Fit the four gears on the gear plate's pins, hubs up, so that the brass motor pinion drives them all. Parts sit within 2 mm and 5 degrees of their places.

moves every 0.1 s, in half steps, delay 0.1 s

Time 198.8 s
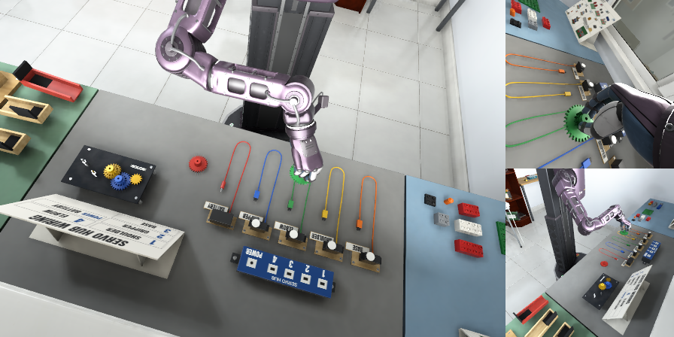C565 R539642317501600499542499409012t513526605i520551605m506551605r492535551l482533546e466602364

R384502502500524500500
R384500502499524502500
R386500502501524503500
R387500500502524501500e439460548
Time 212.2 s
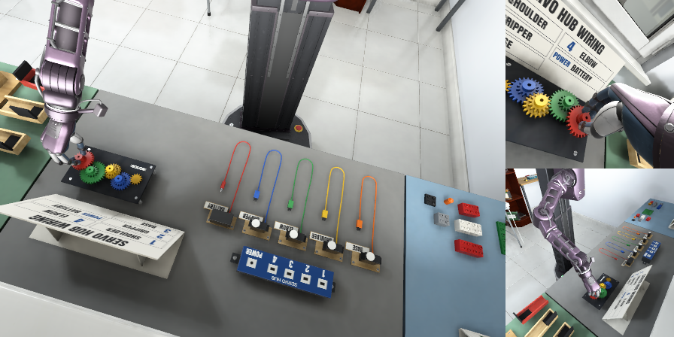C565 R401653324500600500454501411012t513527605i520552605m505551605r492534551l482533546e427575401

hold
hold
hold
Rt500502500i500499500m500499500
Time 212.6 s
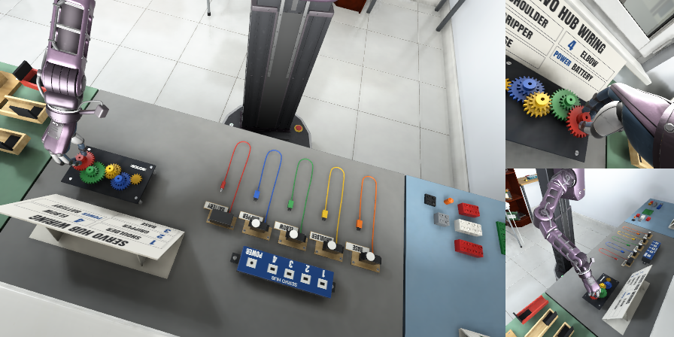C565 R401654324500600500454500411012t513527604i520552606m505551605r492534551l482533546e427576401

R502498501t500499500i501500500m500499500
Rt500498500i500502500m500502500
Rt500496500i500504500m500505500
Rt500493500i500507500m500508500r500500501l500500501
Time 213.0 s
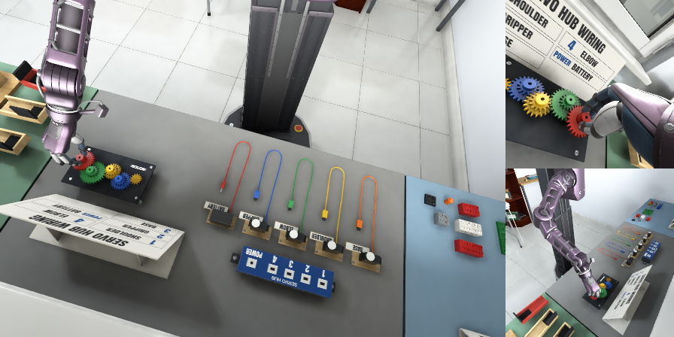C565 R401654324500600500454501411013t513526605i521553606m505551605r492534551l482533546e427576401

Ri499506500r500500502
Rl500499502
Ri500501500m501501500r500500502l501499502
hold
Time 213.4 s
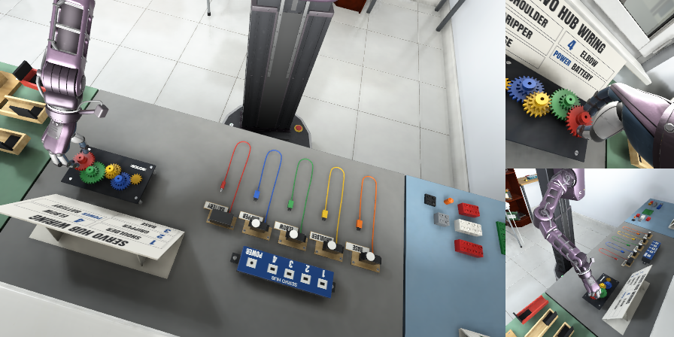C565 R401654324500600500454501411027t513519605i520560606m505559605r492534553l482532548e427576401

R504498500r500500502l500500501
Rl500500501
hold
hold
R504480502
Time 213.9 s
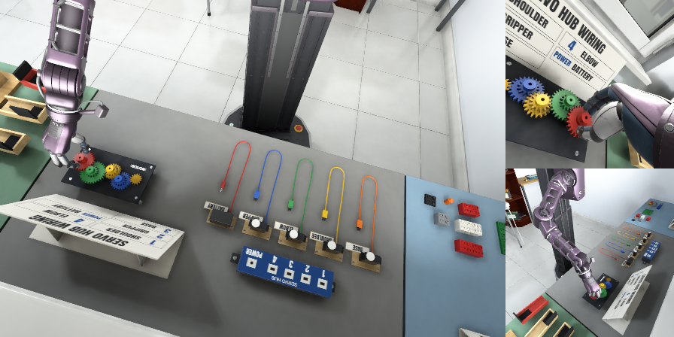C565 R401653324500600500454501411028t513519605i520560606m506559605r492534555l482532550e427576401

R504458502
R504434506
R506422511
R513416525
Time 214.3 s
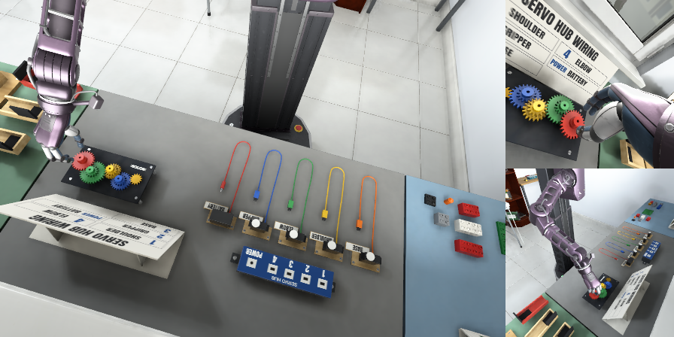C565 R401644325500600500454500411028t513519605i520560606m506559605r492534555l482532550e425571403

R522418540
R530434554
R534452560
R529470551e502446538
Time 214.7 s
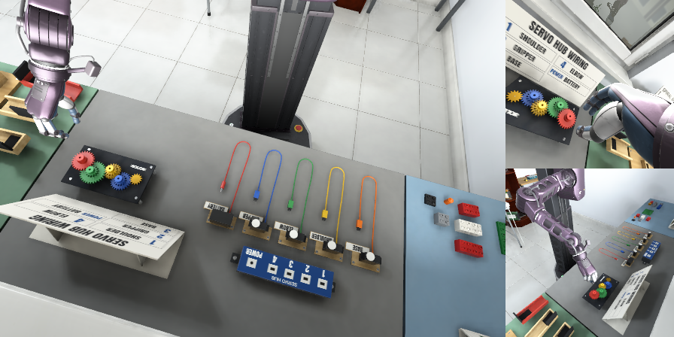C565 R405629333500600500454500411028t513519605i520560606m506559605r492534555l482532550e423555412

R523482538
R514492519
hold
R504502502
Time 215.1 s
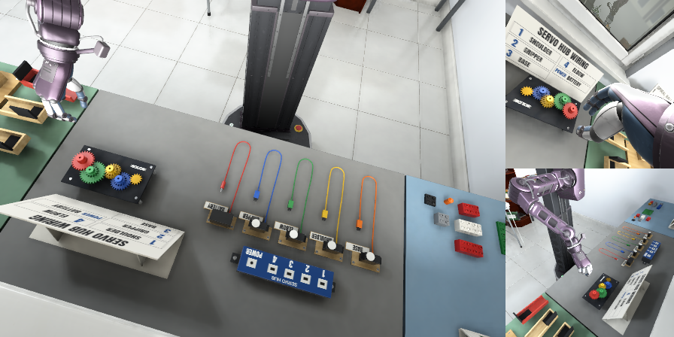C565 R409626340500600500454500411028t513519605i520560606m506559605r492534555l482532550e423546418

hold
hold
hold
hold
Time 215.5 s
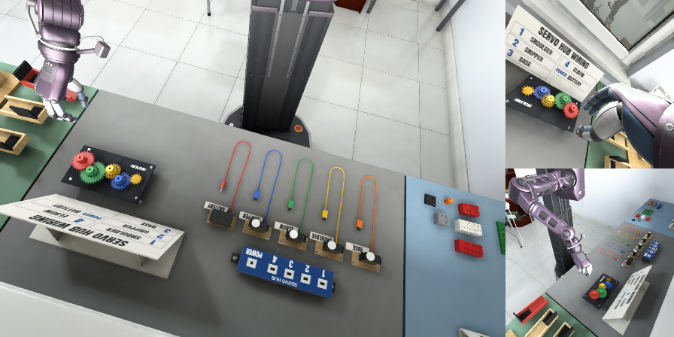C565 R409626340500600500454501411028t513519605i520560606m506559605r492534555l482532550e423546418

hold
hold
hold
hold
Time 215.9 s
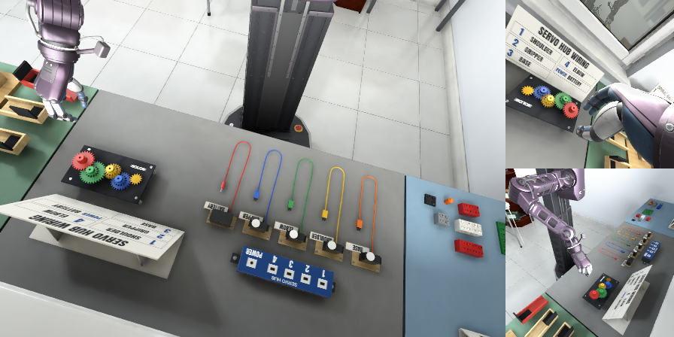C565 R409626340500600500454501411028t513519605i520560606m506559605r492534555l482532550e423546418

done
